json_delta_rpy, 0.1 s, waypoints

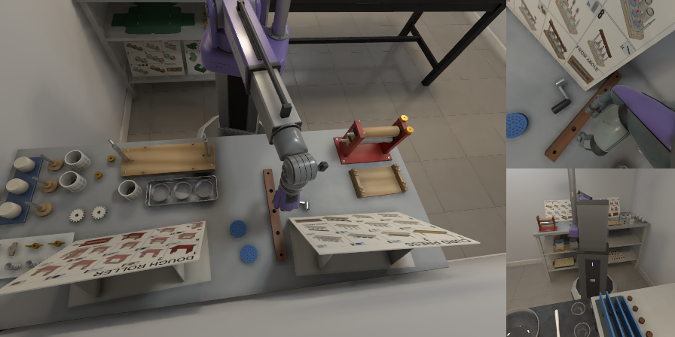R 614 281 980, -53 -22 -82, 77 29 -57, 36, tips 15 22 122, 24 73 123, 6 73 123, -8 31 78, -18 32 70. Base. Camera 903 176 1705, -44 -1 -90, -16 98 7

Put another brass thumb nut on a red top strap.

{"arm": {"position": {"x": 4.6, "y": -14.7, "z": -2.1}, "rotation": {"roll": 0.6, "pitch": 0.0, "yaw": 0.8}, "thumb": {"thumb_x": 0.1, "thumb_y": -0.1, "thumb_z": 0.0}, "index": {"index_x": 0.2, "index_y": -1.5, "index_z": 0.1}, "middle": {"middle_x": 0.0, "middle_y": 0.1, "middle_z": 0.0}, "ring": {"ring_x": 0.0, "ring_y": 0.0, "ring_z": -0.2}, "little": {"little_x": 0.1, "little_y": 0.1, "little_z": 0.4}}, "base": {"forward": -0.2, "left": -0.1, "turn_left": 0.0}}
